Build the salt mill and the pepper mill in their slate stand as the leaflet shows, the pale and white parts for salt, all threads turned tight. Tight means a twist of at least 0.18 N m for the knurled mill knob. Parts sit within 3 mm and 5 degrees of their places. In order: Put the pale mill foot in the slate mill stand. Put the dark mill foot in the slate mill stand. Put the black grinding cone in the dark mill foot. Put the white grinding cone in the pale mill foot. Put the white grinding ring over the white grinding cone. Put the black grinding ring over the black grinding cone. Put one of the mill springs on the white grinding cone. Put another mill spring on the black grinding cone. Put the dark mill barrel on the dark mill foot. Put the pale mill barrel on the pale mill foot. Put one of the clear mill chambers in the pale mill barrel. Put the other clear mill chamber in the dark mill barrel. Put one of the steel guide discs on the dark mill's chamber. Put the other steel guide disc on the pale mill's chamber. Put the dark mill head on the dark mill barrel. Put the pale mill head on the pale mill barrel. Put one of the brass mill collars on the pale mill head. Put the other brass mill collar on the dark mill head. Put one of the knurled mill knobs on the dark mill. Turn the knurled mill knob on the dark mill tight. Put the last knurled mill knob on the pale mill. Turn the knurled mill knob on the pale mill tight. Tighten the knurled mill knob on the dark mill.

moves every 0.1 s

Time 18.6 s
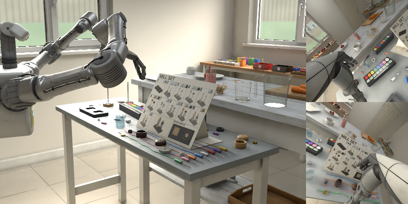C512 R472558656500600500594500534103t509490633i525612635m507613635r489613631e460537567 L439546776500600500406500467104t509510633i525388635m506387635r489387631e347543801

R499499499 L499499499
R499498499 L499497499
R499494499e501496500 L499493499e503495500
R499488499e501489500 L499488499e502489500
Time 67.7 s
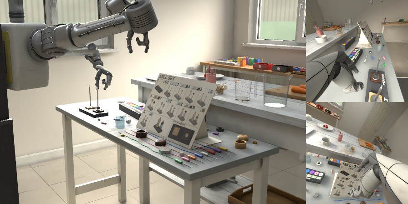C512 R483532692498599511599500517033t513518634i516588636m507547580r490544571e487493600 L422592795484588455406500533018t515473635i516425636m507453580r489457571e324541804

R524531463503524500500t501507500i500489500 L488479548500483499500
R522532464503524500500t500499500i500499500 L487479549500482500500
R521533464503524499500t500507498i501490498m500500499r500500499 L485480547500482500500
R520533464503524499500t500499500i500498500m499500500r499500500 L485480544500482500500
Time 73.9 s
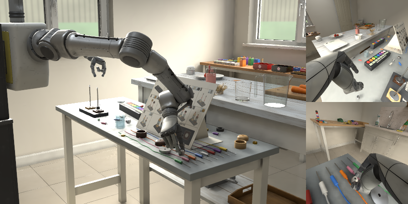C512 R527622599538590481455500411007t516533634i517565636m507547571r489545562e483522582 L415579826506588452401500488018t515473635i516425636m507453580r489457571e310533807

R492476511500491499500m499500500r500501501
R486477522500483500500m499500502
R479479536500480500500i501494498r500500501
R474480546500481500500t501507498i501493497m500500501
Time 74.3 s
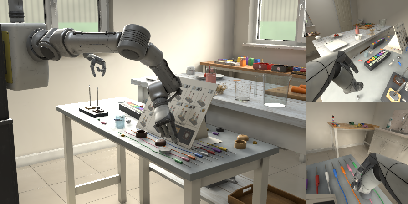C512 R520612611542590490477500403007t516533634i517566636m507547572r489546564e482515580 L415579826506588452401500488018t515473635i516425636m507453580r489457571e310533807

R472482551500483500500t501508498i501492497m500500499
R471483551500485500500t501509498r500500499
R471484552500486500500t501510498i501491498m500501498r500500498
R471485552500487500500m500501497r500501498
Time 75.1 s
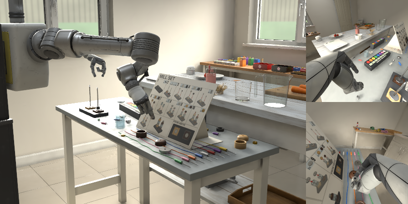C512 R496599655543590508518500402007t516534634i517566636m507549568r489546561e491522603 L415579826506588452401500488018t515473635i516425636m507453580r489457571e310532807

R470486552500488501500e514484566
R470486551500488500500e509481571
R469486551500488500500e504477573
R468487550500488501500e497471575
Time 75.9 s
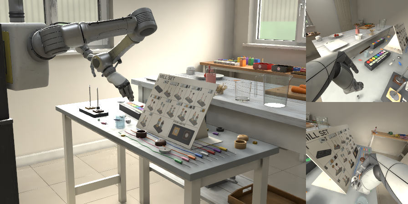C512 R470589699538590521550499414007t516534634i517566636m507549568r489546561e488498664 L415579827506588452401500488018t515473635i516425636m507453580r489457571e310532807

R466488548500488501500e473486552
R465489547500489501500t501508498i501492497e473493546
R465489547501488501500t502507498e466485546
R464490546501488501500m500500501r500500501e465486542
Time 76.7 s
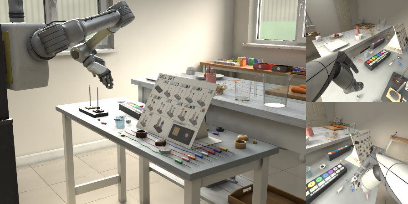C512 R439581741528590532576499435007t516534634i517566636m507549568r489546560e461489701 L415579827506588452401500488018t515473635i516425636m507453580r489457571e309532807

R462492545501488500500
R462492545500487500500
R462492545501486500500
R462493544501485501500
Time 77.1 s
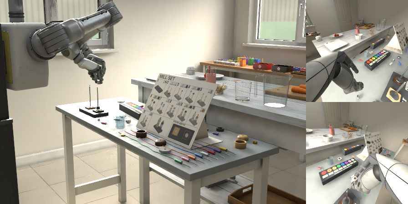C512 R422578761522591536587499451007t516534634i517565636m507549568r489546560e446489712 L414579827506588452401500488018t515473635i516425636m507453580r489457571e310532807

R462495544501484501500
R464497543501483500500
R472501533501482500500
R481504522502483501500e491508506
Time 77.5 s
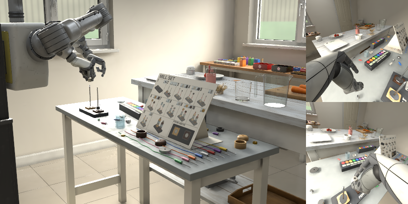C512 R409578776514591539595499470007t516534634i517565636m507549568r489546560e433491718 L414579827506588452401500488018t515473635i516425636m507453580r489457571e310532807

R491503511502489501500e501509502
R498501504501494500500
R500500500t502507498i501492497
Rt502505499i501495498m500500502r500500501
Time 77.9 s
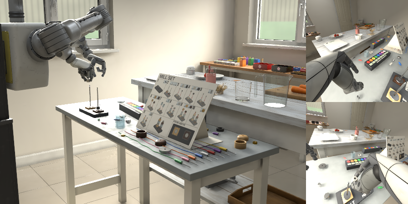C512 R406579780509591541598499481007t516534634i517565636m507549568r489546560e433492719 L415579827506588452401500488018t515473635i516425636m507453580r489457571e310532807

R500499499501500501500t502504499m500499503r500499503
Rt502505499m500499504
Rt502505499r500499503
hold
hold
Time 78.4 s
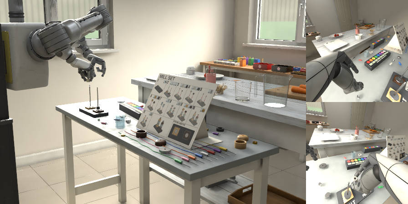C512 R406579780508590542598500481007t516533634i517566636m507547572r489545564e434492719 L415579827506588452401500488018t515473635i516425636m507453580r489457571e310532807

hold
Rt502505499i500495499m500500502
R501499497
hold
hold
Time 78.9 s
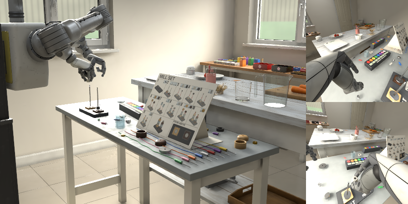C512 R406579780508590542598500481007t516534634i517566636m507547574r489545565e434492719 L415579827506588452401500488018t515473635i516425636m507453580r489457571e310532807

hold
R501503506
R503507514
R502510512
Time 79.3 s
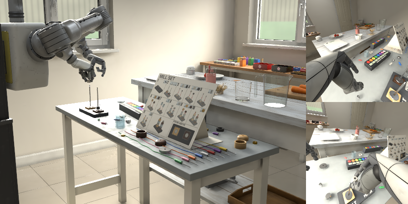C512 R406580782508590542598500481007t516534634i517566636m507547574r489545565e433494719 L414579827506588452401500488018t515473635i516425636m507453580r489457571e310532807

R501511506
R500510501
R500511498
R500516497 L500498498
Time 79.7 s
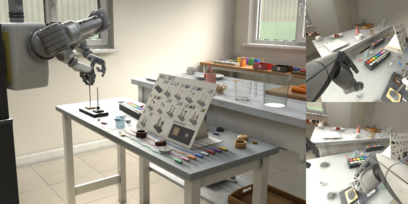C512 R407585785508590542598500481007t516533634i517566636m507547574r489545565e432498721 L415579827506588452401500488018t515473635i516425636m507453580r489457571e310532807

R500523498
R500530499
R500535499
R500538498e496533504
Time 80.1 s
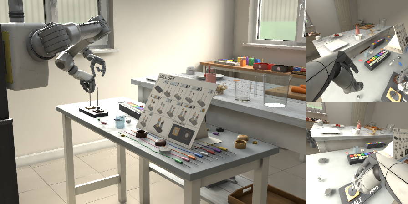C512 R407598785508590542598500481007t516533634i517566636m507547574r489545565e430506722 L415579827506588452401500488018t515473635i516425636m507453580r489457571e310532807

R500537498t502506498i501494498e500540501 Le504502500
R500533498t502507498i501493498m500500499e503543499
R500528498t502508498m500500498r500500499e502538498
R500519498t502508498i501492498m500500497r500500498e501528498
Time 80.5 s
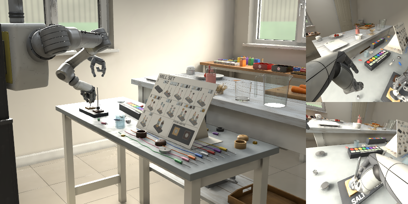C512 R407613785508591542598500481006t516534634i517566636m507547573r489545564e431522722 L415579827506588452401500488018t515473635i516425636m507453580r489457571e310532807

R500512498t502508498m500501497r500501498e501520498
R500505498t502509498r500501498e503515497
R500501498t502509498m500501498e502511498
Rt502509498i501491498r500500499e501506499
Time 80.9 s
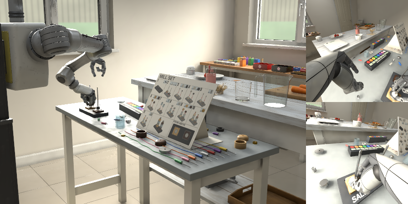C512 R407616785508590542598500481007t516534634i517565636m507548570r489546562e432528721 L414579827506588452401500488018t515473635i516425636m507453580r489457571e310532807

Rt502509498r500500499
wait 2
Rt502507499i501493498m500500499
Rt500502499i500498499m500500499
Rt500499500i500501500m500500501
Rm500500501
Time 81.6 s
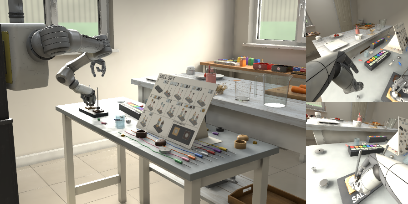C512 R407616785508590542598500481009t516532634i517567636m507549569r489546561e433528721 L415579827506588452401500488018t515473635i516425636m507453580r489457571e310532807

Rt500499500i500501500
Ri500501500
Rt499497500i499503500
Rt499494500i499508500m500500502r500499503
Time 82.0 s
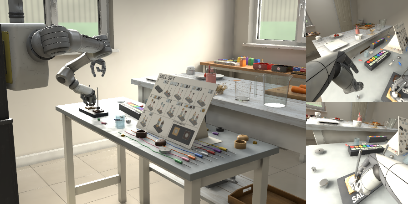C512 R407616785508590542598500481012t515530634i516569636m507549569r489546561e433528721 L415579827506588452401500488018t515473635i516425636m507453580r489457571e310532807

Rt499494500m500497505r500499506
Rt499497500m500499504r500499506
Rt500500499i500501499r500499506
Rt500501500m500500502r500499504
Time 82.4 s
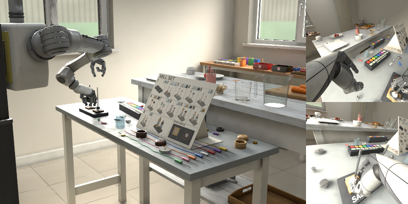C512 R407616785508590542598500481018t515526634i516575636m507548573r489544569e432528721 L415579827506588452401500488018t515473635i516425636m507453580r489457571e310532807

R500497498r500499503
R499488494m499500502e507500497
R498477488m499500502e512493496
R494466483500497500500m500500502
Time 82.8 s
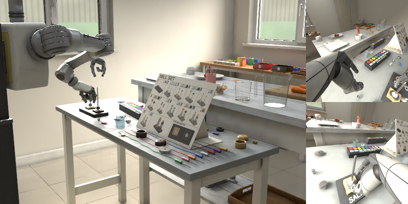C512 R406610782508590542598500481018t515527634i516575635m507547576r489543571e435527720 L415579827506588452401500488018t515473635i516425636m507453580r489457571e310532807

R491459479500493500500m500500502
R490455475500490499500m500500502
R492455471500489500500m500500502
R501457465499490500500m500500502
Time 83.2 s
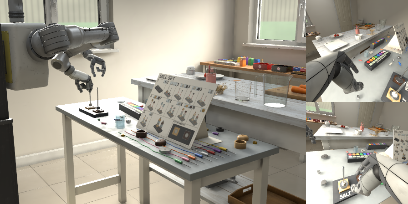C512 R403594773503590543600500494018t515527634i516575635m507546578r489543571e442512718 L414579827506588452401500488018t515473635i516425636m507453580r489457571e310532807

R512462461499492500500m500501502
R520466459500493500500
R524469459500494500500
R527470459499494500500
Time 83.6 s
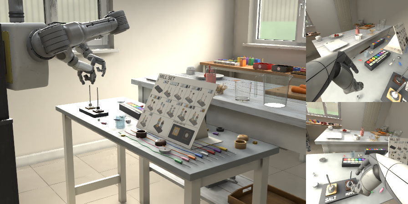C512 R409579757498590544600500505018t515527634i516575635m507547580r489543571e455498708 L415579827506588452401500488018t515473635i516425636m507453580r489457571e310532807

R527472461499495500500
R523478468499495499500
R517484476499495499500
R509492487
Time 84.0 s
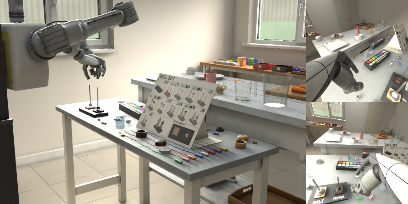C512 R419569743495590543599500513018t515527634i516575635m507547580r489543571e467489695 L415579827506588452401500488018t515473635i516425636m507453580r489457571e310532807

R503497495
R500499499500500500500
hold
B500499501
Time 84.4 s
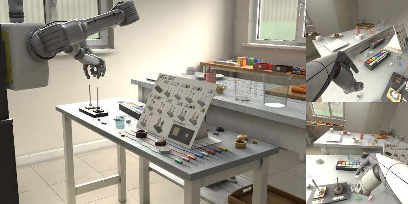C512 R420569743494590543599500514018t515527634i516575635m507547580r489543571e468488694 L414579827506588452401500488018t515473635i516425636m507453580r489457571e310532807

B504495510
B510487525
B517479543
B522472556
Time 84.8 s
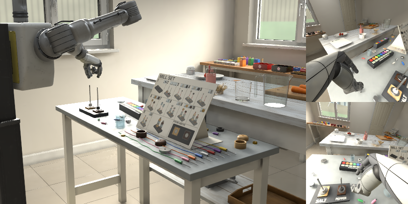C512 R419569747492590542598500520018t515527634i516575635m507547580r489543571e471488701 L408579831509588453402500481018t515473635i516425636m507453580r489457571e306532804

B526468564
B527467567
R499499498 B526468565
B522472556
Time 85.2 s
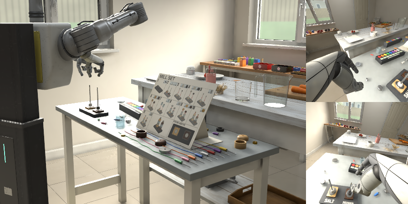C512 R419569760484590540592500538018t515527634i516575635m507547580r489543571e478488725 L392579840518588455407500463018t515473635i516425636m507453580r489457571e295532793

B517480541
B510488524
hold
hold
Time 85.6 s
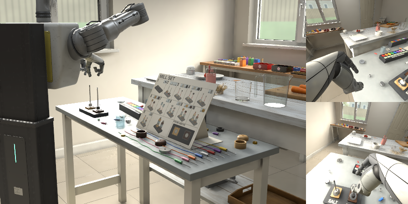C512 R417569765480590538589500546018t515527634i516575635m507547580r489543571e479488735 L384579843522588457411500455018t515473635i516425636m507453580r489457571e291532788

hold
hold
hold
R512501500500503500500t500498500i500501500
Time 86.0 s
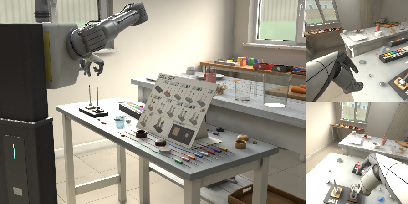C512 R417569765481590538589500546018t515527634i516575635m507547580r489543571e479488735 L384579843522588457411500455018t515473635i516425636m507453580r489457571e292532789

R522504500501506500500t499495500i500504500
R533511500501507501500t499492500i500508500
R540518501501507501500t499493500i500507500
R545522502501507500500
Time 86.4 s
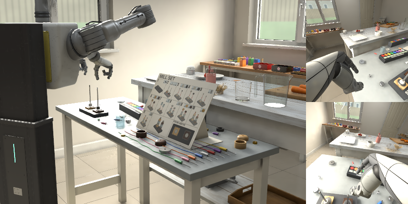C512 R430574766484590541593500537029t513519634i516583635m507547580r489543571e488491730 L384579842522588457411500455018t515473635i516425636m507453580r489457571e292532789

R545523502501506500500
R545524503500506500500
R545524503500506500500
R545524504501507500500
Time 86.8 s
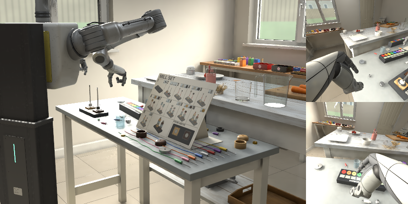C512 R451586768487590543596500528031t513518634i516584635m507547580r489543571e501497721 L384579843522588457411500455018t515473635i516425636m507453580r489457571e292532789

R545525505501507500500
R544525505501508500500
R545524506501508500500e515513484
R545523505501509500500e515511484
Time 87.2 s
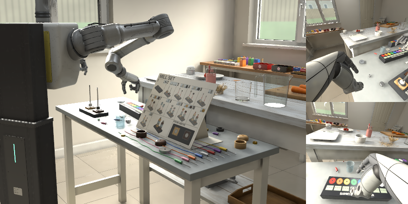C512 R470596771492589545599500517031t513518634i516584635m507547580r489543571e510503713 L384579842521588457411500455018t515473635i516425636m507453580r489457571e292532789

R545522503501509500500e513513485
R546521500502510500500e513514484
R546520497502511500500e511513486 L500499498
R546519494501512500500
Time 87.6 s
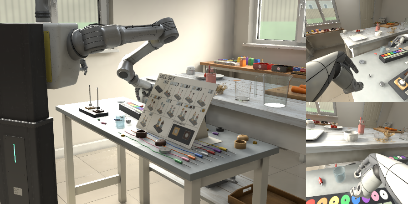C512 R490606771499588547600501502031t513518634i516584635m507547580r489543571e515508706 L384579842521588457411500455018t515473635i516425636m507453580r489457571e292532789

R544519492501512499500
R534519492501511499500
R523515494502510500500
R512509496501507500500
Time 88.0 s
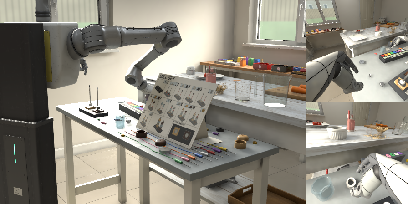C512 R503613769505588548599501488031t513518634i516584635m507547580r489543571e518513702 L384579842521588457411500455018t515473635i516425636m507453580r489457571e292531788

R505504497500504499500
R501500499
R500500499
hold
hold
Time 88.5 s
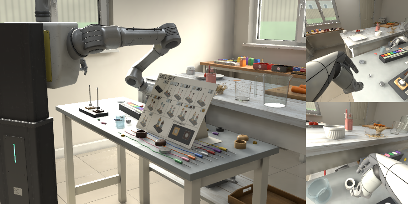C512 R504614769508588548599500485031t513518634i516584635m507547580r489543571e518515702 L384579842521588457411500455018t515473635i516425636m507453580r489457571e292531788

R500499499
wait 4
R499499499
hold
R499499500
hold
hold
R501505505
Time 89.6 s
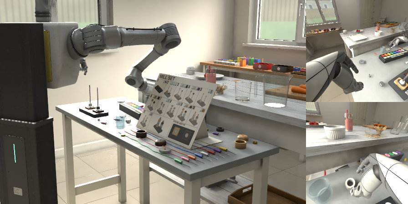C512 R504614769508588548599500485031t513518634i516584635m507547580r489543571e518515702 L384579842521588457411500455018t515473635i516425636m507453580r489457571e292531789

R503510511
R503516512
R502519508
R501518503
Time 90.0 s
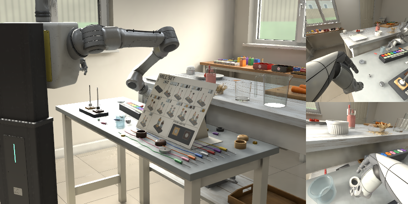C512 R505621774508588548599500485031t513518634i516584635m507547580r489543571e516520705 L384579842521588457411500455018t515473635i516425636m507453580r489457571e292531789

R501513500
R500507498
hold
R500499499
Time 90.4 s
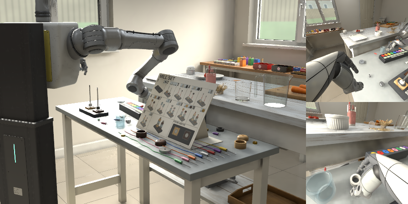C512 R505624774508588548599500485031t513518634i516584635m507547580r489543571e515522706 L384579842521588457411500455018t515473635i516425636m507453580r489457571e292531789

Rt501504500i500498500
Rt501507500i500495500
Ri500492500
Rt501505500i500490500
Rt501504500i500495500
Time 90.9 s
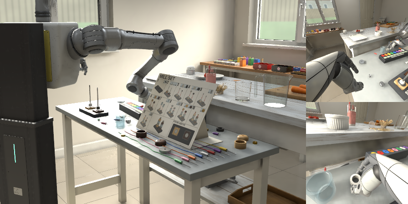C512 R505624774508588548599500485022t514524634i516578635m507547580r489543571e515523706 L384579842521588457411500455018t515473635i516425636m507453580r489457571e292531788

Rt500500499i500499500
Rt501507498i501494498m500500499
Rt501513497i502487497m500500496r500500497
Rt501517496i502483496
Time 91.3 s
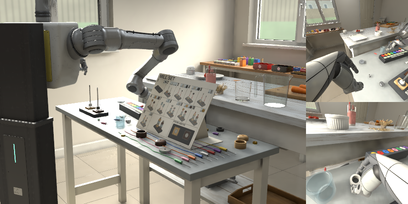C512 R505624774508588548599500485019t515526634i517575635m507547578r489543570e515523706 L384579842521588457411500455018t515473635i516425636m507453580r489457571e292531788

Rt501517496i502484496m500500497r500500497
Rt501517496m500500497r500500497
Rt501517496m500500497r500500497
Rt501517496m500500497r500501497
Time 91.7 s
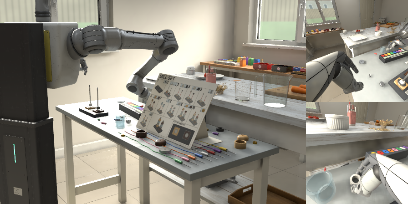C512 R505624774508588548599500485018t515526634i517574635m507548574r489544566e515523706 L384579842521588457411500455018t515473635i516425636m507453580r489457571e292531788

R500498499t501517496m500500497r500501497
R500489499t501517496m500500497r500501497
R498478499t501517496m500500497r500501497
R486471500t501517496m500501497
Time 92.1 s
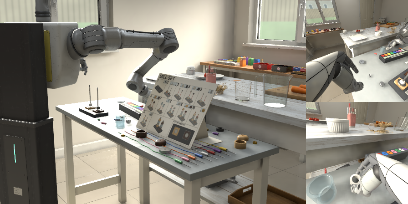C512 R505620774508587548599500485018t515526634i517574635m507548570r489545562e516520705 L384579842521588457411500455018t515473635i516425636m507453580r489457571e292531788

R473469501t501517496r500501498
R462468502500499501500t501517496r500501499
R456469502t502517496e486486519
R453470502500499500500t502517496e481486524
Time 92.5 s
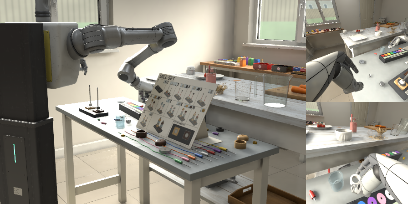C512 R491607775506587548599501486019t515526634i517574635m507549568r489546560e513513710 L384579842521588457411500455018t515473635i516425636m507453580r489457571e292532789

R452471501t502517496
R451471501t502517496
R451473500500499500500t502517496
R450474500t502517496
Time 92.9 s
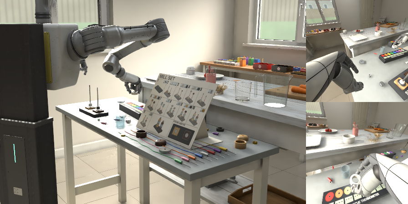C512 R470595775507587548599500486018t515526634i517574635m507549568r489546560e504508720 L384579842521588457411500455018t515473635i516425636m507453580r489457571e292532789

R450477499t502517496
R449479500t502517496e465489529
R448481501t502517496e453476532
R448483502500499500500t502517496e447472530
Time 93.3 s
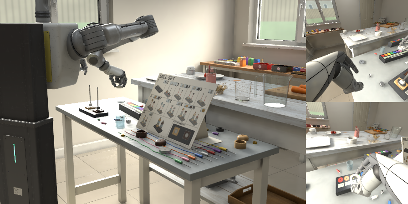C512 R449586776506587548599500487018t515526634i517574635m507549568r489546560e488502733 L384579842521588457411500455018t515473635i516425636m507453580r489457571e292532789

R447485502t502517496e444474526
R447486502t502517496e448480521
R447488502t502517496e447481517
R447490502t502517496e449488514
